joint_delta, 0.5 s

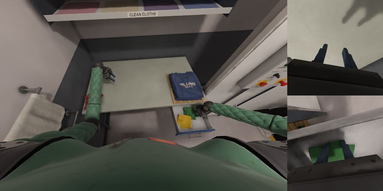R joints 19 70 -68 96 58 -46 -62, 488 -553 710, 3 4 -100, -100 -9 -4, 36. L joints 20 13 1 87 37 -100 -83, 802 304 913, 11 -40 -91, 99 6 9, 45. Torso joints 920. Base. Head 0 58. Camera 131 -5 1665, 52 0 -85, 0 -100 0

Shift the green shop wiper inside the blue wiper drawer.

R499494498489502504490494 L501500499499499500500500 B500500500 E500499
